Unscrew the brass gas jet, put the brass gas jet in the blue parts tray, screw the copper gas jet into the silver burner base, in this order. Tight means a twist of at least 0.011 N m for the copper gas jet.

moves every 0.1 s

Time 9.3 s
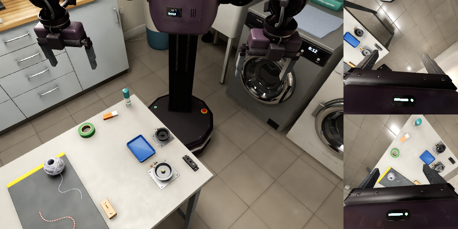C551 R429612386500600500600500490110e425545463 L561609371500600500600500490110e585543444

R501499502 L500500502
R501500501
R502501499499499501500
R504503496499496502500
R506505493498494502500
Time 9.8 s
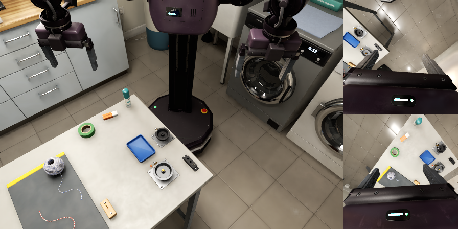C551 R430613385499600499600501493110e426545462 L561609371500600500600500490110e585543444

R509508488497492503500e503507488
R513511485497490504500e503510485
R517513481496488504500e504511483
R521514477494486504500e505512483
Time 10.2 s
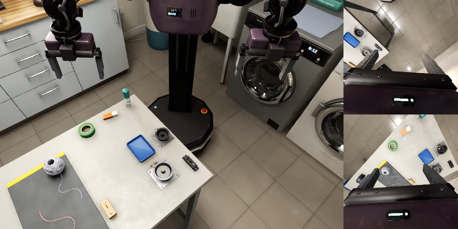C551 R435618378494600494600506507110e426548457 L561609371500600500600500490110e585543444

R525515473492485504500e505514482
R531516471491484504500e505516480
R537516469490482504500e506518479
R543516467488481503500e506520478
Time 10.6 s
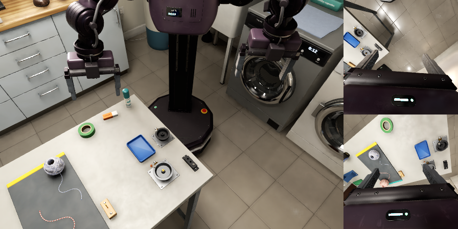C551 R448625365491597480594515531110e428555450 L561609371500600500600500490110e585543444

R549514465486482501500e506523478
R555511465484483499500e506525478
R560508467483484498500e507528478
R564503468481485496500e506531479
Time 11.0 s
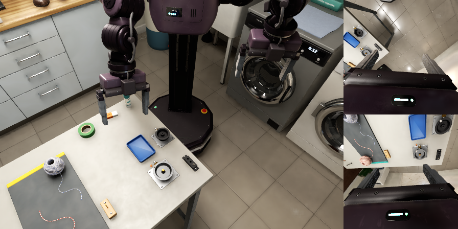C551 R472630349499590457583524550110e431565441 L562609371500600500600500490110e585543444

R565497470480488494500e507533480
R562491473479492492500e506535482
R558484475478495490500e506538483
R550478477479499488500e506539486
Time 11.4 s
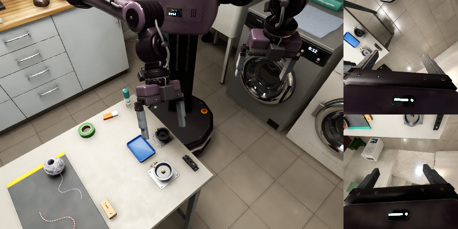C551 R500627337516572433580531552110e433579433 L562609371500600500600500490110e585543444

R538473478480504486500e506542488
R523471480482510485500e507544490
R506473481485515484500e507545492
R490476483488520483500e508545497
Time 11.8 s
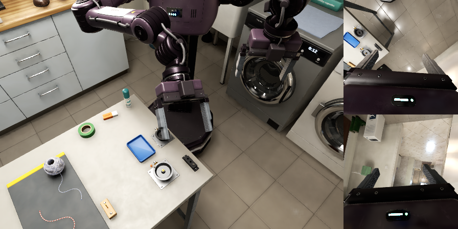C551 R511616327518549415591523533110e436597429 L562609371500600500600500490110e585543444

R476480485492525481500e510543498
R465486488496528477500e512541501
R459492492500531471500e514538502
R458497496503534464500e518533502
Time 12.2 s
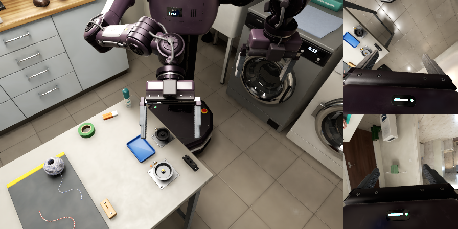C551 R498609321497542409599490492110e441615429 L562609371500600500600500490110e585543444

R461502500504536457500e521526502
R466510503506538452500e524521502
R471519506508541449500
R476529507511543448500
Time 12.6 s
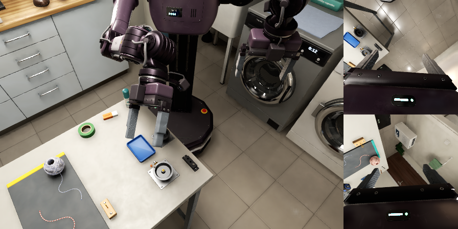C551 R482614321482560422551438441110e451626431 L562609371500600500600500490110e585543444

R484540507515543451500
R493545508517538460500
R502541508517529472500
R507534507515521482500e514480494
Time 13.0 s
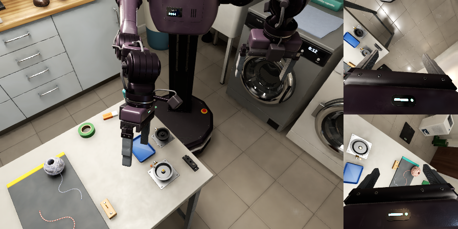C551 R479633324490586450472449419110e463626430 L562609371500600500600500490110e585543444

R509528508514515488500
R510524509512511491500
R511522511511509493500
R512520512511508494500
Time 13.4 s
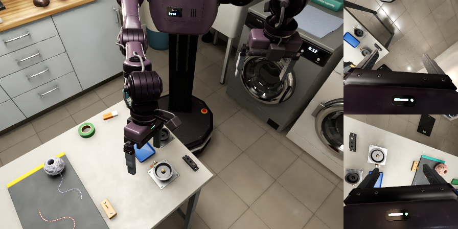C551 R483645327496595469450471418110e467619429 L562609371500600500600500490110e585543444

R512518513510507495500
R512516514509506496500
R511514514508505497500
R510512514507505498500e502483497
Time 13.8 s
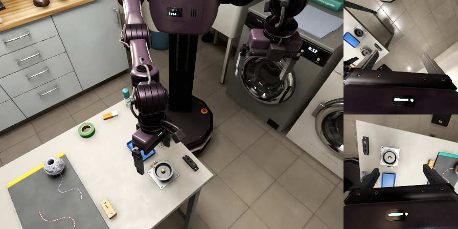C551 R489652331500599484441487420110e471615429 L562609371500600500600500490110e585543444

R508510513506504498500e501483496
R507508512506503498500
R506506511504502499500
R504503510503501499500
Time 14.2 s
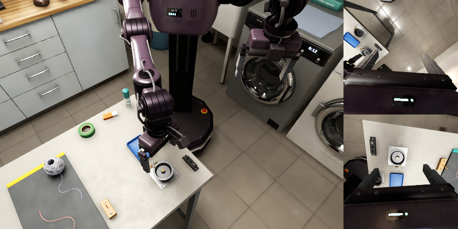C551 R493656335501600492437494423110e472610428 L562609371500600500600500490110e585543444

R501502509502501499500
R499499506
hold
hold
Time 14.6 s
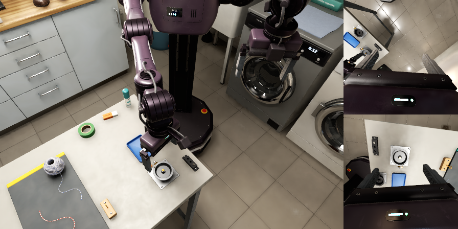C551 R494657336501600494436496423110e472610428 L562609371500600500600500490110e585543444

hold
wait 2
R499502505 L499502502
R499509505e500504499 L499508502e496511496
R499517504e500511499 L499517501e495519496
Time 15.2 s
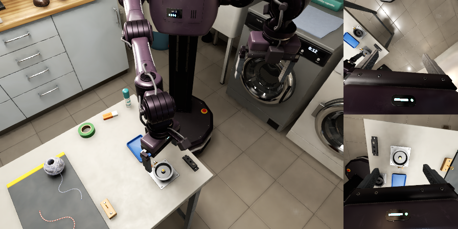C551 R494660336501600494436496423110e472612428 L562612371500600500600500490110e585545444

R498523504e500516499 L499523501e497524496
R498523504e500517500 L499523501e499524496
R498521504e500517500 L499521502e498522496
R499517504e500515499 L499518503e496521497
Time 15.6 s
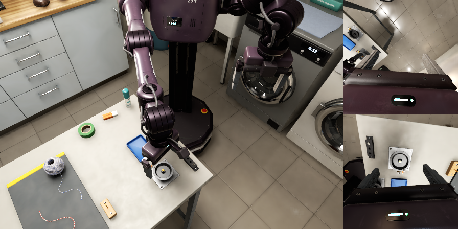C551 R494671336501600494436496423110e472621428 L562622371500600500600500490110e586554444

R499518505e499515499 L499518503e496522497
R498516505e499515499 L499516502e494521497
R498510504e500510499 L499510501e491516498
Le492508498
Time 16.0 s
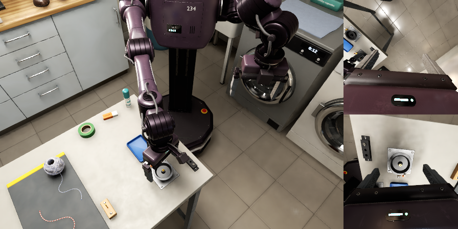C551 R494677336501600494436496423110e472629428 L562628371500600500600500490110e585562444

hold
hold
R499500505
hold
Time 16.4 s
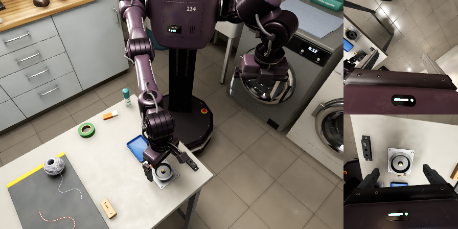C551 R494676336501600494436496423110e472629428 L562627371500600500600500490110e585562444

R498500504500500500460
R498499504500500500460
R498499504500500500460
R499499505
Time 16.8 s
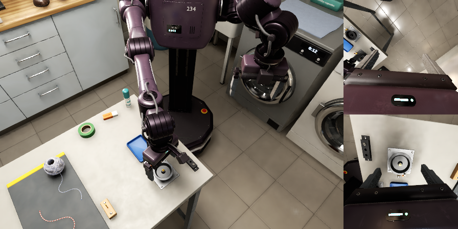C551 R493676336501600494436496423093e472628428 L562627371500600500600500490110e585562444

R499499505500500500460
R499500504500500500460
R499499504499500500460
R499499505499500500460
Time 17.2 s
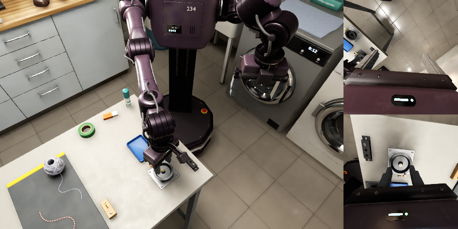C551 R494676336501600494436496423036e473629428 L562628371500600500600500490110e585562444

R498500505500500500471
hold
hold
hold
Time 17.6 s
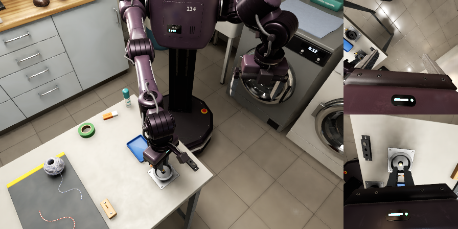C551 R494676336501600494436496423014e472629428 L562627371500600500600500490110e585562444

R499501503500501500500
R499506503499503500500
R500511504498504500500
R499516504499505500500
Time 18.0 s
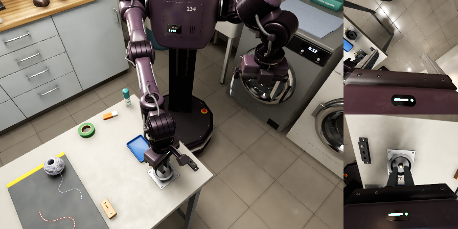C551 R494680336501600493433495426014e473632429 L562628371500600500600500490110e585562444

R499513503
R499508503500502499500
R499503504
hold
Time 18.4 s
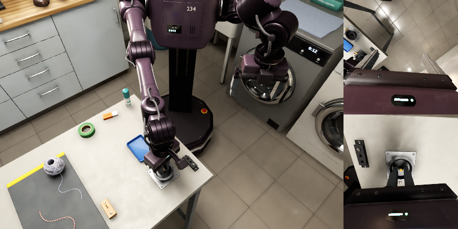C551 R494684336501600493430496428014e473632429 L562628371500600500600500490110e585562444

hold
hold
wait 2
R499499504500500500494
hold
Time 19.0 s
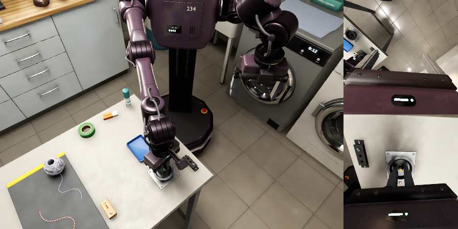C551 R494684336501600493430496428014e473632429 L562628371500600500600500490110e585562444

hold
hold
hold
hold
R499499505500488500496
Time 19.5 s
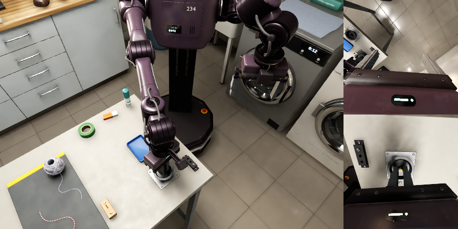C551 R494684336501600493432496427011e473631428 L562628371500600500600500490110e585562444

R499499505500466502500e498491499
R499499505499451503500e498494498
R499499505499447504500e498494499
R499499505500447503500e500495500
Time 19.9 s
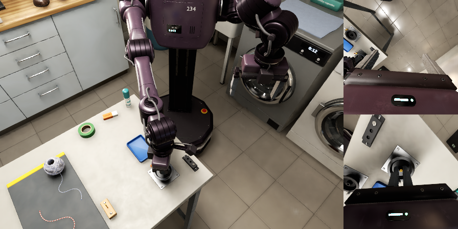C551 R494684336501600493497493400009e472630428 L562627371500600500600500490110e585562444

R498499504500447503500e500495500
R497499504499447503500e499497498 L499500501
R497499503499447503497e499497500
R496499502498447503500e498498499
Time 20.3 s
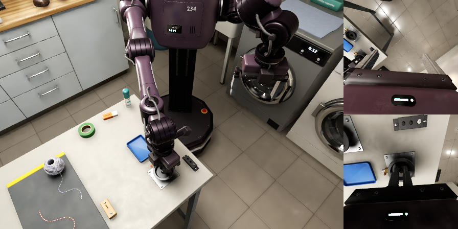C551 R495684337502600495570495429009e472629428 L562628372500600500600500490110e585562444

R496499501498447503500e499498499
R496499500498447504497e500496499
R497499499498447504500e501496499
R498499499498447504497e500497500
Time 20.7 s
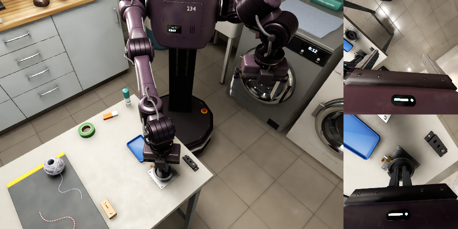C551 R494683336502600494600499501007e472629428 L562628371500600500600500490110e584562444

R499499501498447503500e500499500 L499499502
R499499502498447503500e500499500
R499499502498447503497e500498500 L499499502
R500499503498447504500e500498499
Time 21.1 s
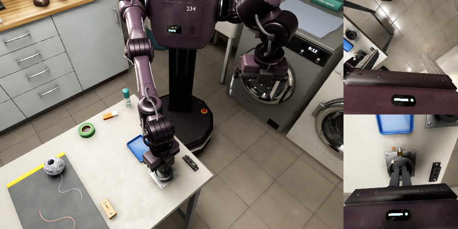C551 R494683336502600494569503573006e472629428 L562627371500600500600500490110e585562444

R500499503498447504500e500499499
R500499503499447503500e501497501
R501499504499447503500e501497500
R501499504498447503500e499499499
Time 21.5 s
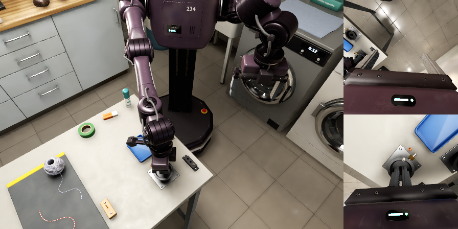C551 R493683336501600494495506600006e472629428 L562628371500600500600500490110e585562444

R501499504499447503500e502500501
R501500505499447503500e502499499
R501500505499447503500e500497500
R501500506499447503500e499497499
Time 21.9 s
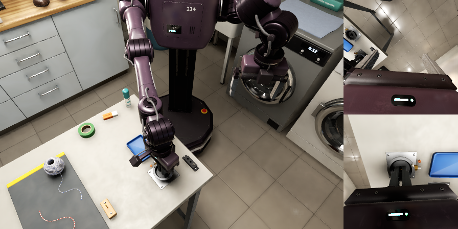C551 R494683335501600493425505566006e472629428 L562627371500600500600500490110e585562444

R501500506499447504500e500499500
R500500506500458503500e502498501
R500500507500480501500e500497499
Re498497499 L500499502
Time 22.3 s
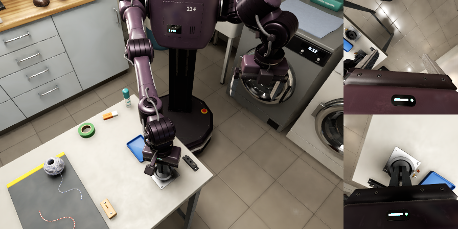C551 R494683335501600493403503524006e472629428 L562627371500600500600500490110e585562444

Re499498499
Re501499499
hold
hold
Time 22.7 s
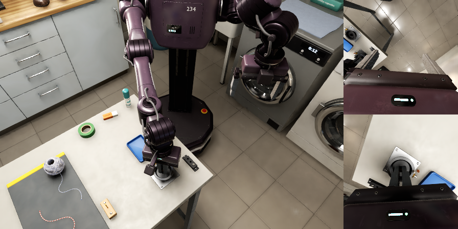C551 R494683335501600493403503524006e472629428 L562628371500600500600500490110e585562444

hold
R498499505500500500500
hold
hold
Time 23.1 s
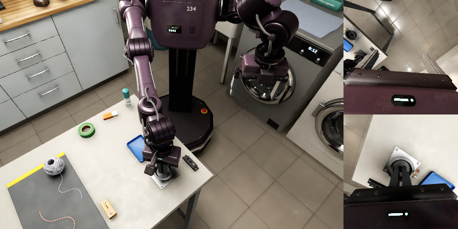C551 R494683335501600493403503523006e472628428 L562627371500600500600500490110e585562444

hold
R499499505500500500510
R499499505500500500508
hold
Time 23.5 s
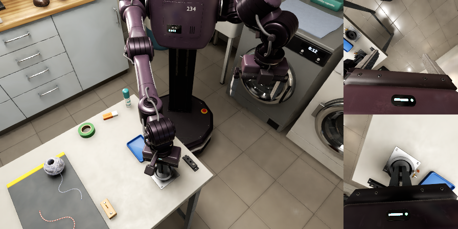C551 R494683335501600493403503524006e472627428 L562628371500600500600500490110e585562444

hold
hold
R498499505
R498499505500508499500
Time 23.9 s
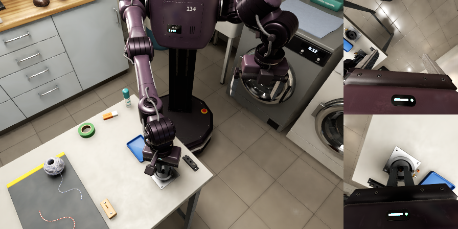C551 R494683335501600493403503525014e472627428 L562628371500600500600500490110e585562444

R499499506501528498500
R500499506501544497500e502504502
R499500506500550496500e497503499
R498500505500552496500e496499499
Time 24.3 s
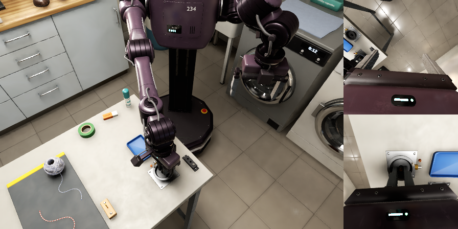C551 R494683336501600493439506579014e472630428 L562627371500600500600500490110e585562444

R498498505500553496500e498495498
R499499505501553496500e500497500
R499498505501553496500e501497499
R500499505501553497500e501495501
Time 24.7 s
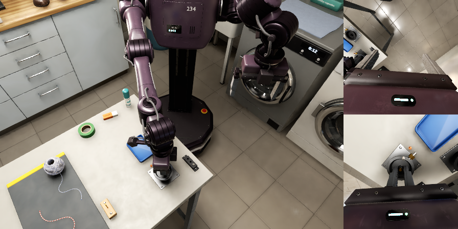C551 R494683336501600493515506599014e472630428 L562628371500600500600500490110e585562444

R498498504501553497500e501495500
R498499505501553496500e500498500 Le497502497
R498499505500553496500e500503500
R499499505500553497500e503505502
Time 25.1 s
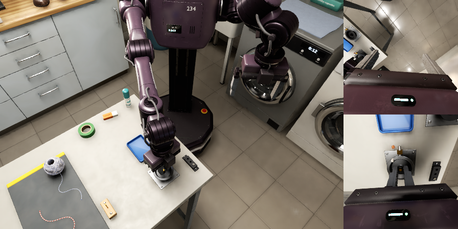C551 R494683336501600493582503558014e472630428 L562627371500600500600500490110e585562444

R499500505501553496500e507503503
R499499505501553496500e506497501
R499498505500552497500e505493499
R498498504500552497500e503494500
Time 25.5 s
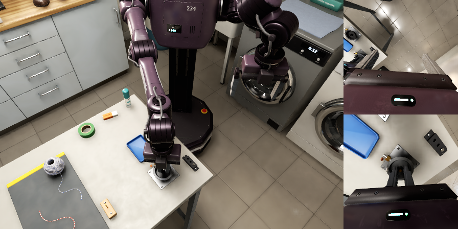C551 R494683336501600493598497481014e475631429 L562627371500600500600500490110e585562444

R498499504500552496500e501495498
R498500504501552496500e498495499
R499498504501553497500e497496500
R498499505501553497500e498498500
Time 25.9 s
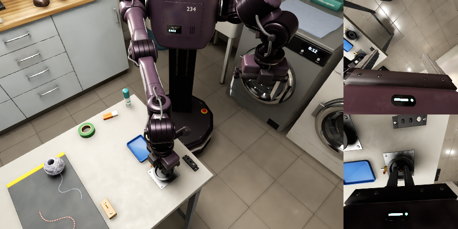C551 R494683336501600494554494416014e475631429 L562628371500600500600500490110e585562444

R498499505500553496500e501497499
R499499504500553496500e500496500
R499499504500553496500e500497499
R498499504500553496500e500497498
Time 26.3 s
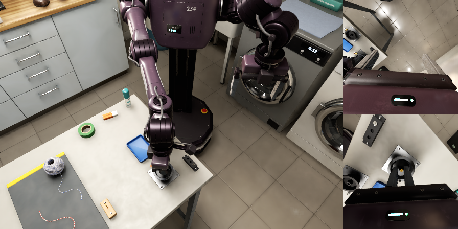C551 R494683336501600493477494403014e475631429 L562628371500600500600500490110e585562444

R498498504501552496500e498495499
R498498504501546497500e498496500
R498499505500527499500e500499500
hold
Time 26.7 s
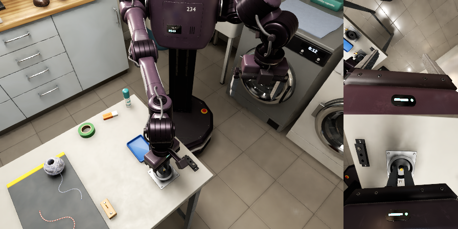C551 R494683336501600494430496428014e475631429 L562627371500600500600500490110e585562444

R499499504
hold
hold
hold
hold
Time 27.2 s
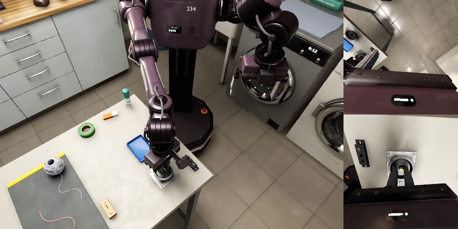C551 R494683336501600493431496428014e475630429 L562628371500600500600500490110e585562444

R498499504500500499494
hold
R498499504
hold
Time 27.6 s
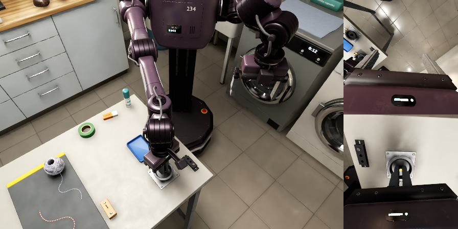C551 R494683336502600493431496428007e475630429 L562628371500600500600500490110e585562444

R499499505500500500497
hold
R499499505500496500500
R499499505500478502500
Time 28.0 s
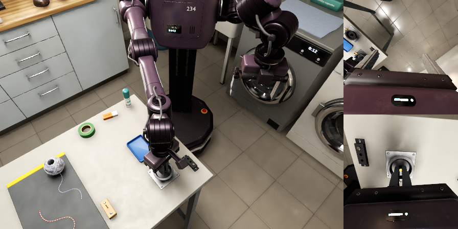C551 R494683336501600494436496424006e475630429 L562628371500600500600500490110e585562444

R499499505499458503500
R499500505499449503500
R499499505499447503500
R499500505500447503500
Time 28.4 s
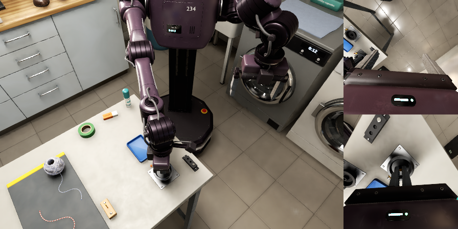C551 R494683336501600493507493401006e473632428 L562627371500600500600500490110e585562444

R499500505500447503500e498488498
R499500505499447503500e499499499
R499500505499448504500e500502500
R499500505499448504500e501498499
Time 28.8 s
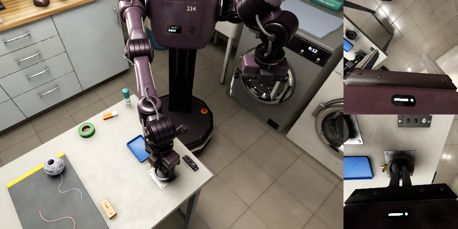C551 R494683336501600493577495436006e472629428 L562628371500600500600500490110e585562444

R499500505499447503500e499496499
R499500505500448503500e501497500
R499500505500448504500e502499501
R499500505499447504500e500499499
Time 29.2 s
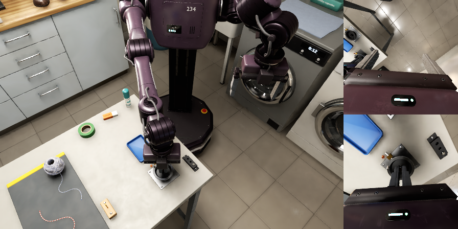C551 R494683336501600493599500511006e472629428 L562628371500600500600500490110e585562444

R499500505499447503500e498497499
R499500505499447503500e500497499
R499500505499448504500e501497499
R499500505499448504500e501497499
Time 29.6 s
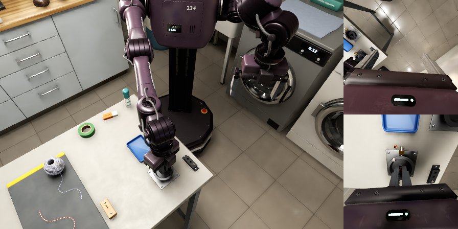C551 R494683336501600493561505579006e472629428 L562628371500600500600500490110e585562444

R499500505500447504500e502498500
R499500505500447504500e501497500
R499500505499447503500e499498499
R499500505499447503500e499498499 L499499502
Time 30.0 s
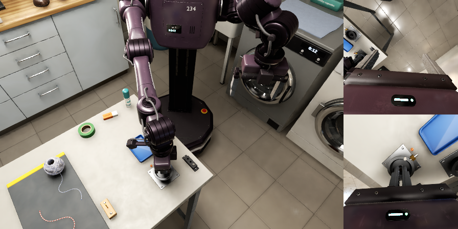C551 R494683336502600493485507599006e472629428 L562627371500600500600500490110e585562444

R499500505499448504500e501499499
R499500505499448504500e501498499
R499500505500447503500e501495500
R499500505500447503500e502496500
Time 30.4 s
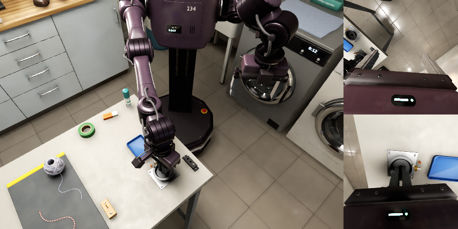C551 R494683336502600493418505558006e472629428 L562628371500600500600500490110e585562444

R499500505499451503500e499500500
R499500505499469502500e499499499
Re500497499
hold
